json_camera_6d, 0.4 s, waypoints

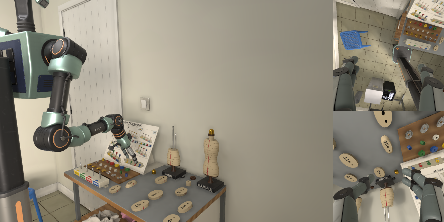R -182 246 1166, 32 84 45, -55 -23 81, 61, tips 0 -40 146, 12 38 146, -12 38 146. L -739 -169 1355, 2 99 16, 87 7 -50, 126, tips 0 75 145, 12 -74 147, -12 -74 147. Base. Camera 591, -2 -99 -16
{"right": {"position": [-0.182, 0.246, 1.166], "rotation": [-0.775, 0.501, -0.386, -0.547, -0.226, 0.806], "gripper": 0.061, "thumb": [0.000, -0.040, 0.146], "index": [0.012, 0.038, 0.146], "middle": [-0.012, 0.038, 0.146]}, "left": {"position": [-0.739, -0.169, 1.355], "rotation": [0.500, -0.148, 0.853, 0.866, 0.067, -0.496], "gripper": 0.126, "thumb": [0.000, 0.075, 0.145], "index": [0.012, -0.074, 0.147], "middle": [-0.012, -0.074, 0.147]}, "base": [0.000, 0.000, 0.000]}

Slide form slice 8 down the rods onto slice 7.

{"right": {"position": [-0.269, 0.358, 1.134], "rotation": [-0.583, 0.540, -0.607, -0.786, -0.187, 0.589], "gripper": 0.061, "thumb": [0.000, -0.039, 0.145], "index": [0.012, 0.039, 0.146], "middle": [-0.012, 0.039, 0.146]}, "left": {"position": [-0.739, -0.169, 1.355], "rotation": [0.500, -0.150, 0.853, 0.866, 0.068, -0.496], "gripper": 0.126, "thumb": [0.000, 0.075, 0.145], "index": [0.012, -0.074, 0.147], "middle": [-0.012, -0.074, 0.147]}, "base": [0.000, 0.000, 0.000]}
